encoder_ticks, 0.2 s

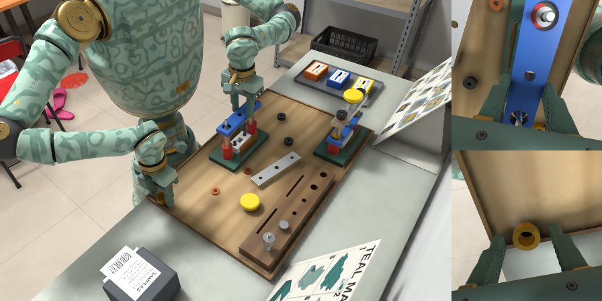R joints 43 69 -66 124 89 -95 -7, 335 -310 35, 0 0 -100, 100 0 0, 54. L joints 73 11 -76 105 118 -131 46, 386 -3 151, 1 1 -100, -100 1 -1, 39. Torso joints 355. Base. Camera 870 -676 822, -45 54 -71, 79 61 -4
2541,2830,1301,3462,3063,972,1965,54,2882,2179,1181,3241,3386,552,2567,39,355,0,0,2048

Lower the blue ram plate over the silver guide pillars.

2541,2830,1301,3463,3063,972,1966,54,2856,2181,1181,3235,3352,561,2548,29,355,0,0,2048
